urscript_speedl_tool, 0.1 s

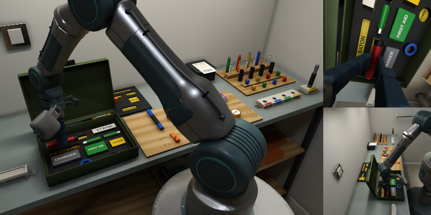R -328 654 714, 5 99 -9, 46 -10 -88, 16. Base. Camera 1572, 1 57 82, 100 -2 0

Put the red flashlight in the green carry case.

speedl(in_tool([-0.005, -0.008, 0.069, -0.01, 0.01, -0.04]), a=5)
rq_move(220)
set_base([0.000, 0.000, 0.00])
